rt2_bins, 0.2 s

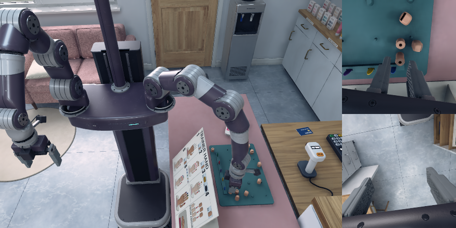R 343 -230 409, 0 0 -100, 0 100 0, 94. L 297 507 65, 0 0 -100, 97 -25 0, 30. Base. Camera 834 220 1105, -71 1 -70, 4 100 -3

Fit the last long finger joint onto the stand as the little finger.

0 128 128 128 128 128 128 0 129 129 120 128 128 128 173 128 128 128
